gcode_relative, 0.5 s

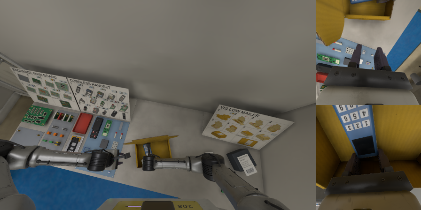R 152 49 24, 0 0 -100, 30 -95 0, 47. L 175 223 176, 0 -24 -97, -100 0 0, 35. Base. Head 0 69. Camera 216 0 921, 36 0 -93, 0 -100 0

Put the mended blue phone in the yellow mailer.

T1 G91 G1 X-0.3 Y-0.2 Z0.4 A0.0 B0.0 C0.0 S62.4
